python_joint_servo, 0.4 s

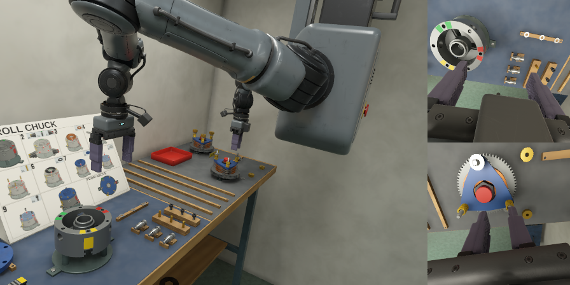R joints 99 70 -114 120 -75 -5 -47, 377 -363 1000, 0 0 -100, 9 -100 0, 30. L joints 116 51 -124 113 -72 10 149, 447 293 1074, 0 0 -100, 0 -100 0, 94. Torso joints 590. Base. Camera -107 831 1376, 43 -86 -28, -87 -48 14
right.servo_j([1.723, 1.227, -1.983, 2.091, -1.309, -0.089, -0.820])
right.gripper.move(0.030)
left.servo_j([2.027, 0.891, -2.157, 1.973, -1.257, 0.173, 2.597])
left.gripper.move(0.094)
torso.move(0.590)
base.move(0.000, 0.000, 0.000)

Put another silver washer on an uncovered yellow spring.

right.servo_j([1.698, 1.350, -2.098, 2.174, -1.214, -0.202, -1.298])
left.servo_j([2.028, 0.890, -2.157, 1.972, -1.259, 0.174, 2.597])
